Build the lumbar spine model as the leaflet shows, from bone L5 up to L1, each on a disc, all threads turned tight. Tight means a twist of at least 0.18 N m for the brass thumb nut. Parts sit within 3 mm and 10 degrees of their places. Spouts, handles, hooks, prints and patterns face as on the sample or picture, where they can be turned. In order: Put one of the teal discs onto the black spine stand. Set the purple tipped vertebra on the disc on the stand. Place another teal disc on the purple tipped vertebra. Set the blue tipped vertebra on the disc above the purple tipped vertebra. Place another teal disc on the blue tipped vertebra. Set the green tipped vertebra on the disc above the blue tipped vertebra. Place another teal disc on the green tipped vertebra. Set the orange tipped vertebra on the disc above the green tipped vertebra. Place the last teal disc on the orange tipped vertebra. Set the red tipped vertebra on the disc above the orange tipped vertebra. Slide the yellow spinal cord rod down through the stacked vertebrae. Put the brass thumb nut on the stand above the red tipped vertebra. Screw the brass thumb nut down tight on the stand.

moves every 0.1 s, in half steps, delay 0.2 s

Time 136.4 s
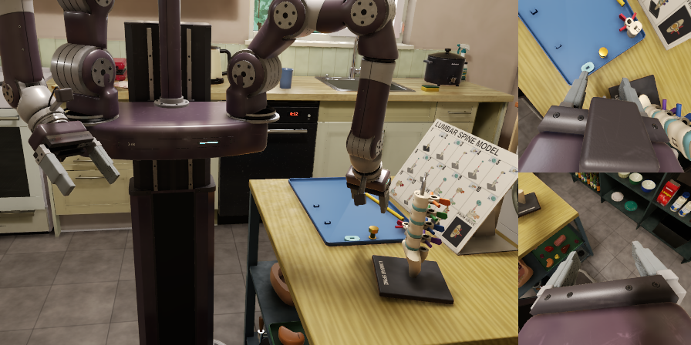C521 R429584439565562457453488412094e394480471 L578625514526585547589498454059e557507490

L486530531500462500500
L486528531500462500500
L486528531500462500500
L488528529500462500500
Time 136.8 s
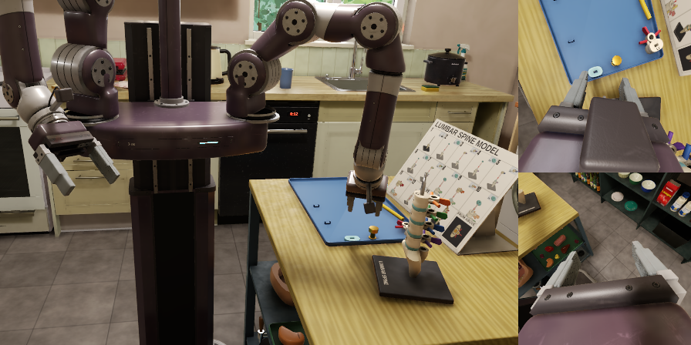C521 R429584439565562457453488412094e394480471 L576631520513585552597498477059e563514493

L486528529500464500500
L488528525500468500500
L489530521500474500500
L493528512500484500500
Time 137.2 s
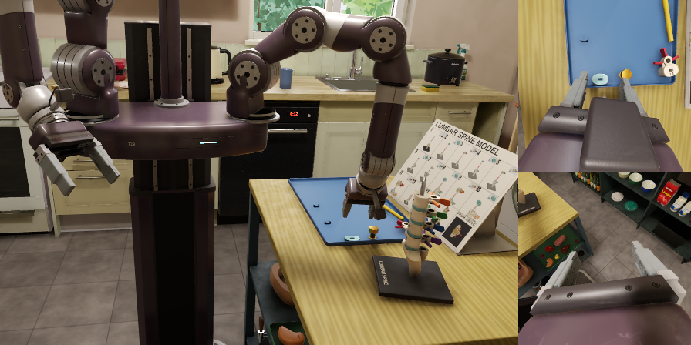C521 R429584439565562457453488412094e394480471 L573637526499585553600499504059e568520498

L496524506500492500500
L498512502
hold
L498498500
